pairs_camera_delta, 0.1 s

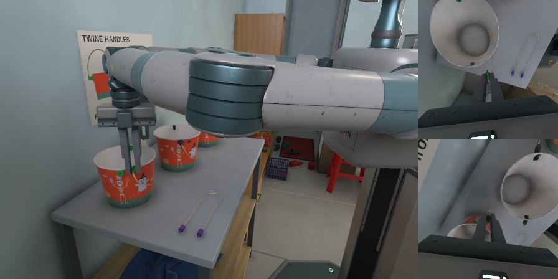R -228 -16 894, -1 94 35, 99 -4 12, 12. L -196 73 660, -1 93 36, 99 -3 11, 12. Base. Camera 470, 2 -93 -35

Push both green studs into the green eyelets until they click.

R: position x=-32 y=+17 z=+0 rotation rx=+0.1 ry=+0.2 rz=+0.4 grip=-12 | L: position x=-34 y=+16 z=+5 rotation rx=-0.1 ry=-0.1 rz=+0.3 grip=-6
